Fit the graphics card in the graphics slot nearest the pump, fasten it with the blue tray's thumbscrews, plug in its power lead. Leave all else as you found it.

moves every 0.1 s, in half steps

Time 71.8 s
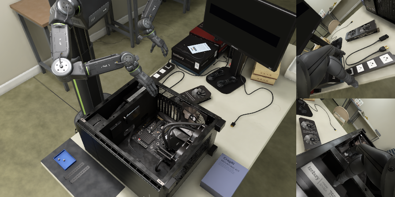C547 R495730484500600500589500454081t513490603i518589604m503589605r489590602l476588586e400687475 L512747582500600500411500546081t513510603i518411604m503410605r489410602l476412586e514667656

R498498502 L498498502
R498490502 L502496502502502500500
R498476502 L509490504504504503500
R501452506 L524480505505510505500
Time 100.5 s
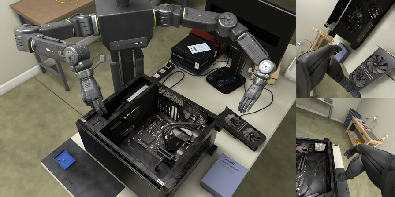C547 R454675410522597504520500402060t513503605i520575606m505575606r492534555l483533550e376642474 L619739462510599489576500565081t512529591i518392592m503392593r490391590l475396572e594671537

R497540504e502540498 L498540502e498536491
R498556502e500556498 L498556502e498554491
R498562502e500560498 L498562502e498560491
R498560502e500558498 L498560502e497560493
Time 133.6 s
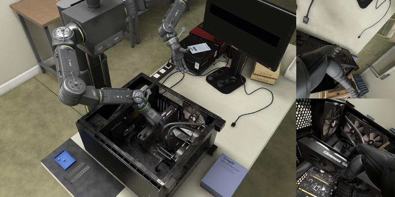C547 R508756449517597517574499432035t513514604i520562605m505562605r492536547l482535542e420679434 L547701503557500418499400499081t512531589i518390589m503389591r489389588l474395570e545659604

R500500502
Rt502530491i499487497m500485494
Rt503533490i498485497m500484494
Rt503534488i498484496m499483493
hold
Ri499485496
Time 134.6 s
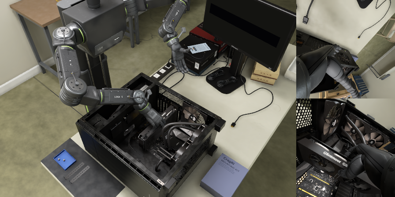C547 R509756449516597517574499432035t512514604i519562606m505562605r492536547l482535542e420680434 L548701502557500418500400499081t512531589i518390589m503389591r489389588l474395570e545659604

R497478504498498502500t504534488i499485496m500483493
R497480504
Rt504534489
R500490502
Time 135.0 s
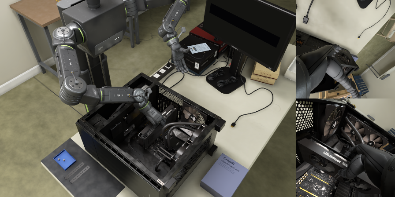C547 R508754450516597516574499433035t512514604i519562606m505562605r492536547l482535542e420678434 L548701503557500418499400499081t512531589i518390589m503389591r489389588l474395570e545659604

R500496502e508490502
R500498502e506492501
R498500502
R498502502
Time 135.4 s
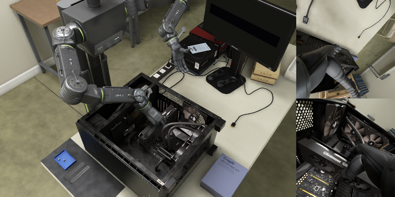C547 R509755450516597516574499433035t512514604i519562606m505562605r492536547l482535542e421678434 L548701503557500418499400499081t512531589i518390589m503389591r489389588l474395570e545658604

R498502502
R498500502
hold
R498496502
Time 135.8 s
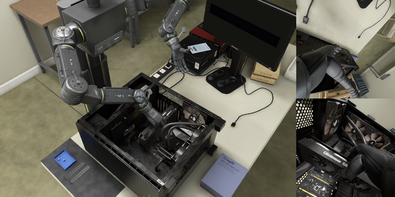C547 R509756450515597516574500433035t512514604i519562606m505562605r492536547l482535542e422678434 L548701503557500418499400499081t512531589i518390589m503389591r489389588l474395570e545658604

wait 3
R498494502
R498496502
R498500502
R498504502t504530491i499486497m500484494
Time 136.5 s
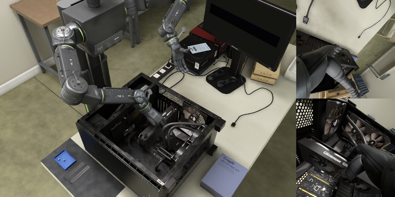C547 R509757450516597516574499433035t512514604i519562606m505562605r492536547l482535542e422679434 L548701503557500418499400499081t512531589i518390589m503389591r489389588l474395570e545658604

R498510502t503525494i499490498m500487496
R498514502
R500518502t503528492i499488497m500486495
R500522502t504532490i499487497m499485494
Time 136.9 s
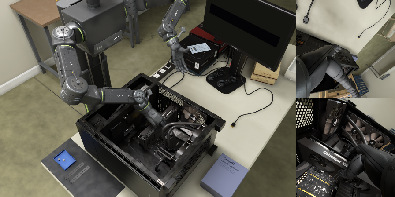C547 R509757450516597516574499433035t512514604i519561605m505561605r492536547l482535542e422680434 L547701503557500418499400499081t512531589i518390589m503389591r489389588l474395570e545658604

R500524502t504535488i499485496m499483493
R499524504t503534489i499484496m499484495
R499524504
hold
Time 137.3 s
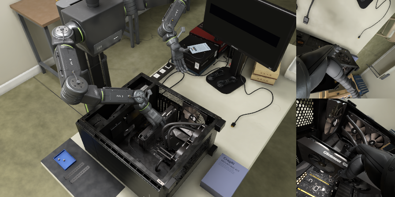C547 R509757450516598515574498433035t512513604i520561605m505561605r492536547l482535542e422680434 L547701503557500418499400499081t512531589i518390589m503389591r489389588l474395570e545658603

hold
hold
hold
R497516504
R497512504
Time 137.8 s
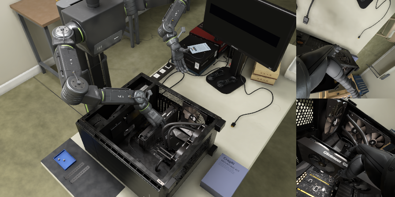C547 R509758449516598515574498433035t512513604i520561605m504561605r492536547l482535542e422680435 L547701503557500418499400499081t512531589i518390589m503389591r489389588l474395570e545658603

R497506504
R497500504
R497494504
R496488501
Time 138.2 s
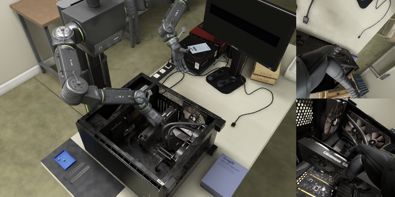C547 R509758449515598516574499433035t512513604i520561605m504561605r492536547l482535542e422680434 L548701503557500418499400499081t512531589i518390589m503389591r489389588l474395570e545658604

R496484501
R496482501t503531491i498486496m500485495
Rt503526493i499488497m500487495
Rt503529491i499486496m500485494
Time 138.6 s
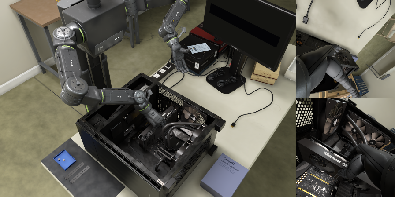C547 R509757449515597516574500433035t512514605i520561606m504562606r492536547l482535542e421680434 L548701502557500418500400499081t512531589i518390589m503389591r489389588l474395570e545658604

Rt504532490i499485496m500484494
Rt504534489i498484496
hold
hold
R498498502i499484495m500483493
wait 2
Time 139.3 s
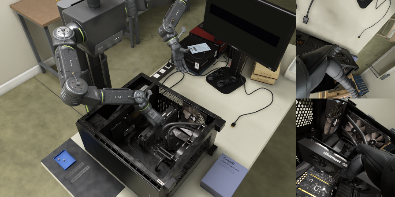C547 R509757450516597516574499433035t512514605i519561605m505562606r492536547l482535542e421680434 L548701503557500418499400499081t512531589i518390589m503389591r489389588l474395570e545658604

hold
R498498502
hold
R498498502
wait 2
Rt501518496i499492498m500492497
Rt499500500i500500501m500499500
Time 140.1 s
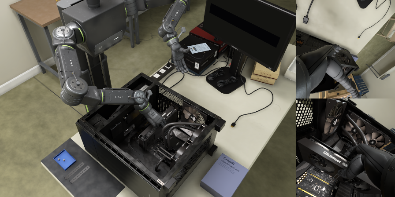C547 R509758449516597516574499433036t512513605i519562605m505562605r492536547l482535542e421680434 L548701503557500418499400499081t512531589i518390589m503389591r489389588l474395570e545658604

Rt500499500i500501500m500501500
Rt500499500i500501500m500501500
Rt500499500i500502500m500502500
Rt500498500i500502500m500502500
Rt501493500i500508500m500507500r500498502l500498502
Rt501492500i500510500m500509500r500498503l500498505
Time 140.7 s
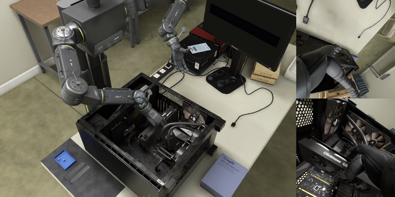C547 R509757450516597516574499433045t512509605i520567606m505566606r492536548l482535543e421680434 L548701503557500418499400499081t512531589i518390589m503389591r489389588l474395570e545658604

Rt501495500i500507500r500499505l500499503
Rt500499500r500499503l500501503
Rr500500502l501500503
Rr500500502l501499503
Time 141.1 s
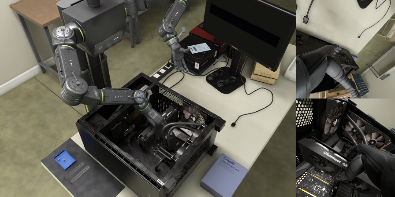C547 R509757450516597516574499433057t513504605i520574606m505573606r492534552l482534547e421680434 L548701503557500418499400499081t512531589i518390589m503389591r489389588l474395570e545658604

hold
Rr500500502l500500501
R498490500l500500501
R494476499r500500502
R493460496t500501500 L498498502500498502500
